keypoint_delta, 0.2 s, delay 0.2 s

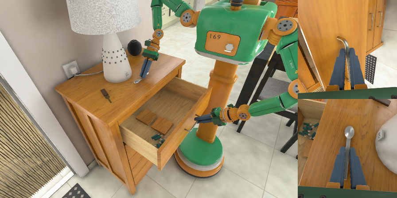R -57 480 746, -39 73 -56, -84 -3 55, 9. L 221 650 559, -66 63 40, 50 77 -39, 8. Camera 736, -3 66 75, 100 5 0

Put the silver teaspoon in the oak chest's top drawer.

R496479503503499501516499489 L500500500496494502504506496
